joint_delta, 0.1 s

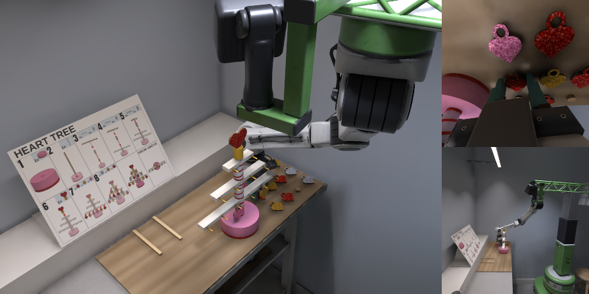R joints -105 -49 79 77 62 -85 18, 704 -243 30, -23 16 -96, -14 -98 -13, 43. Torso joints 602. Base. Camera 169 640 962, 50 -64 -58, -81 -59 -4

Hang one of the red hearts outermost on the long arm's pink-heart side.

R522488503545502477515494
